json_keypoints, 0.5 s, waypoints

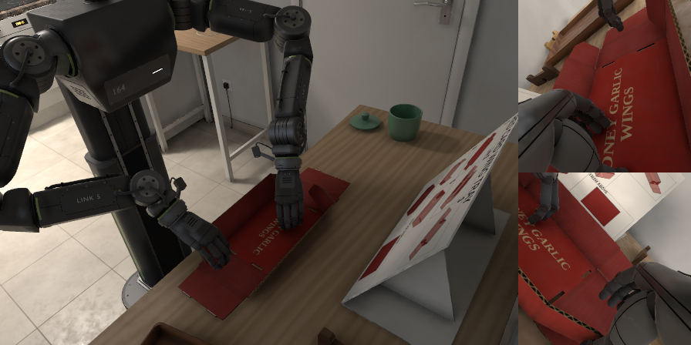R 474 -162 39, 14 3 -99, 97 20 14, 49, tips 13 7 104, 18 69 106, 3 69 105, -10 70 102, -23 72 92. L 516 35 15, 1 0 -100, -56 83 -1, 49, tips 12 -8 104, 18 -69 105, 4 -70 105, -10 -70 102, -23 -72 92. Base. Camera 956 -490 682, -55 57 -61, 77 63 -10
{"right": {"points": [457.1, -166.1, 157.4, 439.9, -169.2, 33.7, 507.1, -155.7, 43.4], "thumb": [12.6, 7.4, 104.4], "index": [17.8, 69.3, 105.6], "middle": [2.9, 69.4, 105.3], "ring": [-10.4, 70.1, 102.2], "little": [-23.4, 72.1, 91.8]}, "left": {"points": [514.7, 35.1, 134.5, 496.2, 63.2, 14.3, 535.0, 6.3, 14.7], "thumb": [12.0, -8.1, 104.1], "index": [17.6, -68.9, 105.2], "middle": [3.7, -70.1, 104.9], "ring": [-10.4, -69.9, 102.2], "little": [-23.3, -72.2, 92.1]}, "base": [0.0, 0.0, 0.000]}

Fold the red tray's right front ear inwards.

{"right": {"points": [467.9, -164.7, 160.2, 451.9, -167.9, 36.7, 516.4, -153.6, 46.0], "thumb": [12.6, 10.3, 104.4], "middle": [3.7, 68.8, 104.6], "ring": [-10.4, 70.3, 102.2], "little": [-23.3, 72.0, 91.8]}, "left": {"points": [514.2, 36.4, 119.4, 494.6, 64.9, -0.5, 533.6, 8.5, -0.7], "thumb": [15.8, -11.1, 105.3], "index": [18.6, -74.9, 106.2], "middle": [3.5, -70.0, 105.9], "ring": [-10.4, -70.0, 102.2], "little": [-23.2, -72.2, 92.1]}, "base": [0.1, 0.1, 0.000]}
